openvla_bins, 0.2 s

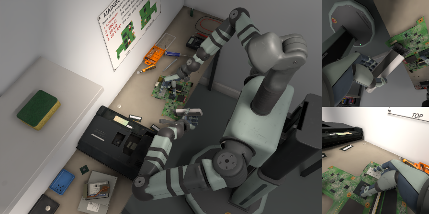R 34 -76 1419, -17 88 44, -94 -28 20, 46, tips 13 -2 106, 16 77 107, 5 38 53, -9 36 47. L 141 31 1295, 31 -75 58, -38 -66 -65, 36, tips 14 -13 105, 17 -62 105, 3 -62 105, -10 -62 102. Base. Camera 1971, -4 -49 -87

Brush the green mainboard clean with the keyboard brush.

128 128 128 128 128 128 100 128 128 128 128 128 128 128 128 128 128 128 128 125 121 119 128 128 128 69 127 136 130 128 124 129 128 126 129 127 127 129 128 128 128
